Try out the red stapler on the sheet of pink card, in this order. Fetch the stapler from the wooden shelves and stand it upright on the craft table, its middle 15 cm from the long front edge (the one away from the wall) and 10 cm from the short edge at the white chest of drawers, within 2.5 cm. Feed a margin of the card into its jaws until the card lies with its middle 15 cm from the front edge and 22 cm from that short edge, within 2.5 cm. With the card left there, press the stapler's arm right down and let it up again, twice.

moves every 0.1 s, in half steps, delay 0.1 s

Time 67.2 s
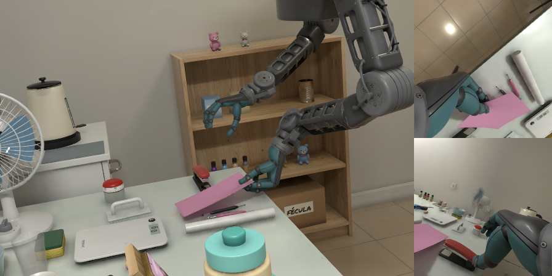C516 R499606638460582458416449481055t515512624i521582625m504582625r487582622e599536713 L511632581403520485479402502000t515461626i525451625m507449626r490458559e590564520

Rt501499501i500501500
Rt519504501i501511499m500506501r500502500
Rt544530493i502526495m500525502r500514500
Rt552554476i504546483m500549493r498530498
Rt533570460i504544478m501553484r497544487
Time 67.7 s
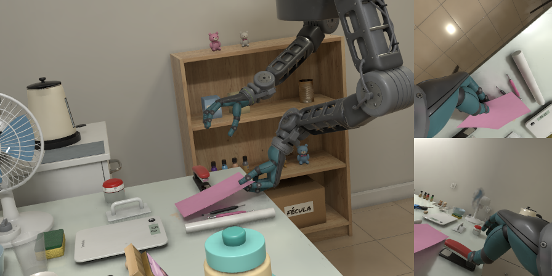C516 R499606638460582458416449481059t536519625i522595624m504592627r487587622e599536713 L511632581403520485479402502000t515461626i525451625m507449626r490458559e590564520

Rt496566456i503528482m501538481r496545477
Rt485542471i501512490
Rt488517488r499513490
Rt497499502i496489510m500491506r500501499
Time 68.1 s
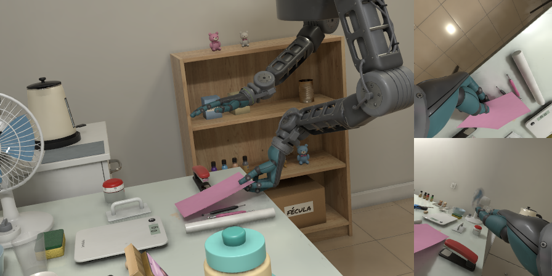C516 R499606638460582458416449481029t563599577i526638602m504646609r483640603e599536713 L511632581403520485479402502000t515461626i525451625m507449626r490458559e590564520

Rt497484511i491459525m499452518r501476516
Rt488470513i492427525m500410497r504424514
Rt476459506i495429512m502414465r506404477
Rt469459495i500449499m503450451r506430449
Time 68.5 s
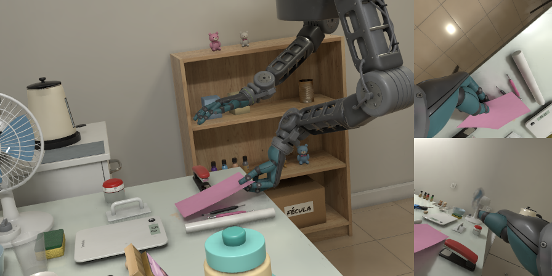C516 R499606638460582458416449481000t554587587i517600626m503593625r484610619e599536713 L511632581403520485479402502000t515461626i525451625m507449626r490458559e590564520

Rt477471495i501478496r503475454
hold
Rt493495497m500500496r500500495
R499500496i500497499m500500498 L501500502
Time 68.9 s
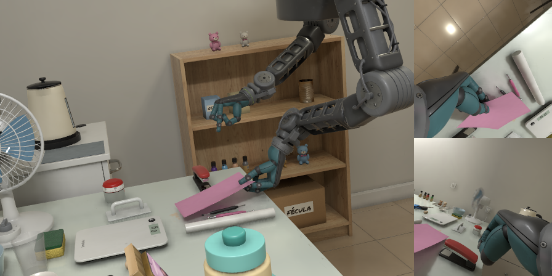C516 R499606638460582458416449481000t524546584i517551626m506544576r490540568e599536713 L511632581403520485479402502000t515461626i525451625m507449626r490458559e590564520

R492502486501498498500 L499502511498500501500
R486504471503496495500t499500498 L496504522
R476506451504492493500 L493506527
R470506436506490490500e534548345 L492504525
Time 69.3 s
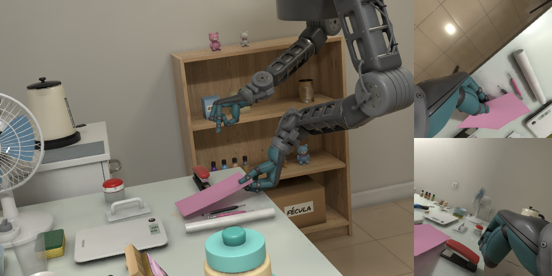C516 R498606635462583458416451479000t521545581i517548625m506544574r490540566e602539706 L511633583403520485479402503000t515461626i525451625m507449626r490458559e590565522

R462508421505488488500e509552344 L494502524
R457510410506486486500e477554371 L493500529
R453512403508484485500e452556401 L491500536
R452514401508484485500e435556431 L491500534
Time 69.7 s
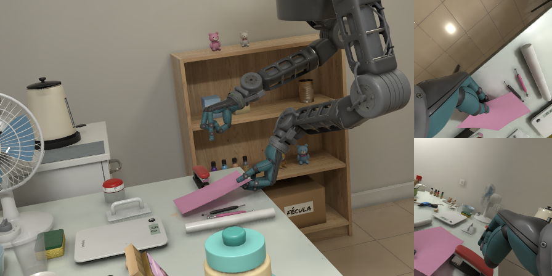C516 R491608620472587459414458470000t521545580i517548625m506544574r490540566e604549677 L510633589403520484479402503000t515461626i525451625m507449626r490458559e588567527

R455520403508484485500e425554454 L492500531499500498500
R461528403508484485500e415552471 L495500528
R467534410508484485500e409548487 L497500519
R473540416506486486500e407542501 L498500509
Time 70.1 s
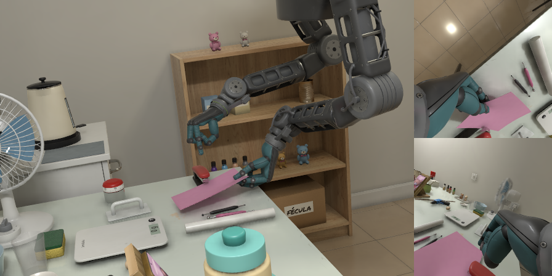C516 R483613600486591462414469459000t521545580i517548625m506544574r490540566e590560666 L508633595403521484479402503000t515461626i525451625m507449626r490458559e586568533

R480536433506488490500e417532508
R487528454504492493500e437522511
R496516476e463512510
R500506492499498498500e485504506
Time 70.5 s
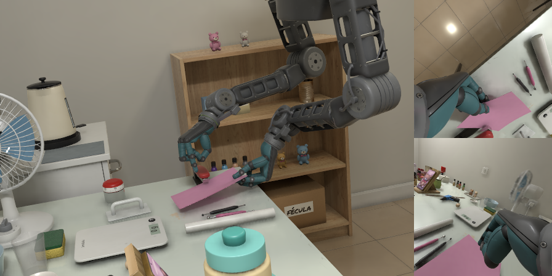C516 R479620586496594465416478450000t521545580i517548625m506544574r490540566e573567667 L508633596403521484479402503000t515461626i525451625m507449626r490458559e586568534

Re496500501
R500500500
hold
R499504498
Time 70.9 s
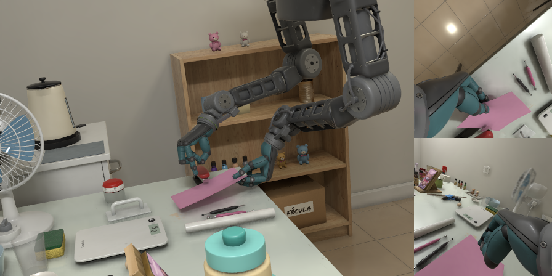C516 R478621585497594465416478450000t521545580i517548625m506544574r490540566e571567667 L508633596403521484479402503000t515461626i525451625m507449626r490458559e586568534

R498516494e484504511 L500500500501500498500
R495530491e468508519 L500500500505500495500
R491546488e454510523 L498500501506500490500
R489556484e447510519 L500502500505500488500
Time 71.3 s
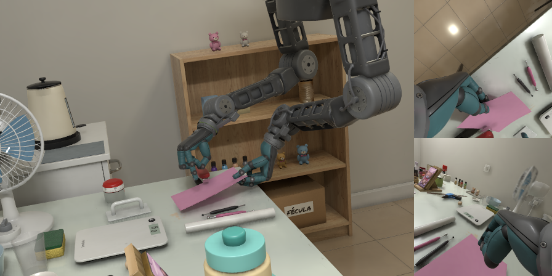C516 R478625584497594465416478450000t521545580i517548625m506544574r490540566e568568669 L508633596404523485476403501000t515461626i525451625m507449626r490458559e586568534

R489560482e451508509 L500502500505500488500
R490556486e462504496 L500502500507500488500
R495544491 L498502501506500486500
R499534496 L498500501507500488500
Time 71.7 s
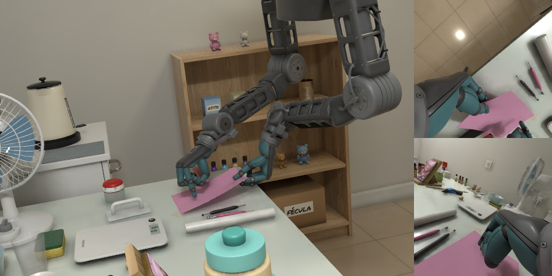C516 R476637581497594465416479450000t521545580i517548625m506544574r490540566e559570671 L508634596406532486468405497000t515461626i525451625m507449626r490458559e586568533

R499528498 L498500501506498490500
R500524500 L500502500504498493500
L500500500501500496500
hold
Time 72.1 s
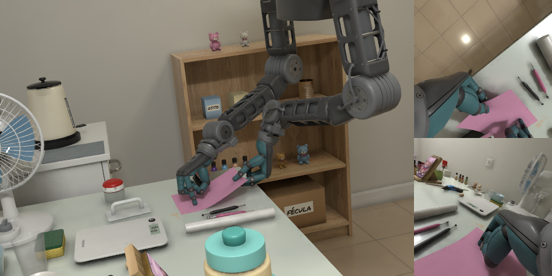C516 R475641581496593464416478450000t521545580i517546624m506544574r490540566e556570670 L508635596409539486462408494000t515461626i525451625m507449626r490458559e585568532

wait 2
Lt500490497m499504498
Lt500495498i499500500m499500499r500501502
Ri500502501 Lt500502498i500493500m500494499r500501505
Lt500506498i499488500m500490499r500501506
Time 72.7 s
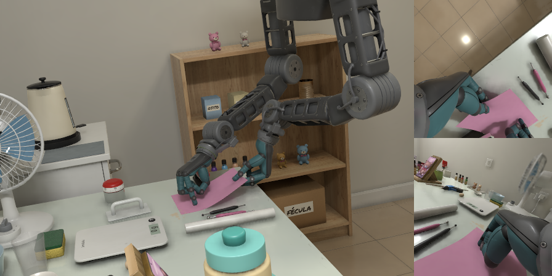C516 R475641581496593464416478450000t521545580i517546624m506544574r490540566e556570670 L508635596409539487461408495000t515462626i525451625m506448626r490458559e585568532

Ri499503501 Lt500507499i499492499m500491500r500501505
Ri499504501 Lt500505500i499493500m500495500
hold
hold
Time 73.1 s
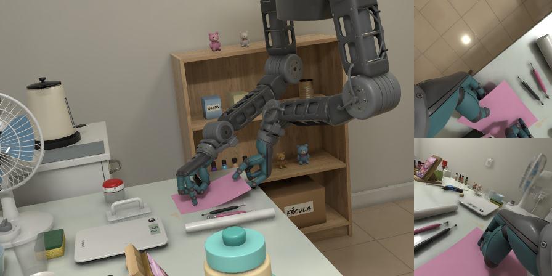C516 R476641581497593465416478450000t521545580i517547624m506544574r490540566e556570670 L508635596409539487461408495013t515468624i524440625m506438625r490460566e585568532

L504500501
Ri499505502 L515502502501500498500
L528502503500500494500
L536502505500500492500
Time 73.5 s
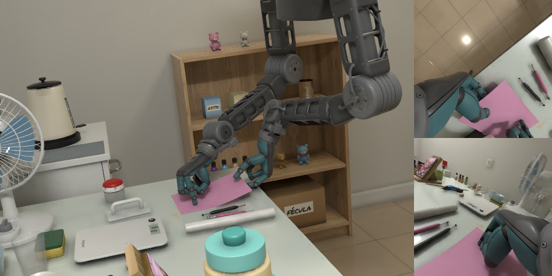C516 R475641581497593464416478450000t521544580i517547624m506544574r490540566e556570670 L510635597409540487460408494015t515468624i524438625m506438625r490460566e586568532

L543500505500500494500
L546498500500500494500
L552494494501500496500t500502500i500498500m500498500
L562486485501500496500
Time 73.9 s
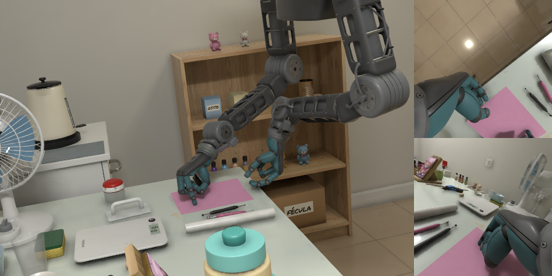C516 R476641581497593464416478450000t521545580i517547624m506544574r490540566e556570670 L518635597411545487456410494015t515468624i524438625m506438625r490460566e590567531

R502502501 L575478479t500504500i500496500m500496500
R502490501 L580476474
R502470501i499504501 L574476476t500503500i500497500m500497500
R502438501i500499500 L555482483
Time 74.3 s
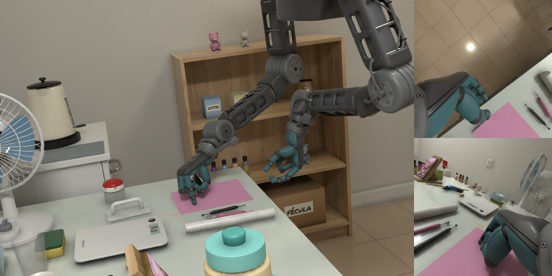C516 R476640581497594465416478450000t521545580i517551625m506544574r490540566e557570670 L533631593412546487455411493023t515472624i524434625m507434625r490460566e598563525

R506418509501502502500i500497499e530496519 L535488491
R513410523499508511500e554490523 L515494496
R518420543497514519500e582484519 L506498498
R525448562495520528500i500499500e608472508
